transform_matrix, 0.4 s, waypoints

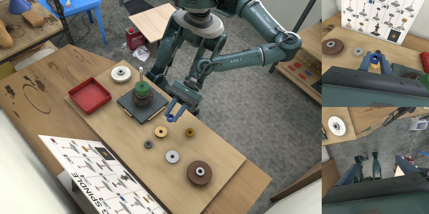R 368 -194 261, 0 0 -100, 0 -100 0, 110. L 595 340 130, 86 4 -50, 4 -100 0, 27. Base. Camera 975 597 857, -44 -35 -83, -66 75 3
right matrix: 1.000 0.000 0.000 0.368 0.000 -1.000 0.001 -0.194 0.000 -0.001 -1.000 0.261; gripper: 0.110
left matrix: 0.503 0.042 0.863 0.595 0.022 -0.999 0.036 0.340 0.864 0.001 -0.504 0.130; gripper: 0.027
base: 0.000 0.000 0.000

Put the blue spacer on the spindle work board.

right matrix: 1.000 0.000 0.000 0.368 0.000 -1.000 0.000 -0.194 0.000 0.000 -1.000 0.261
left matrix: 0.501 0.104 0.859 0.605 0.053 -0.995 0.089 0.398 0.864 0.001 -0.503 0.053; gripper: 0.019
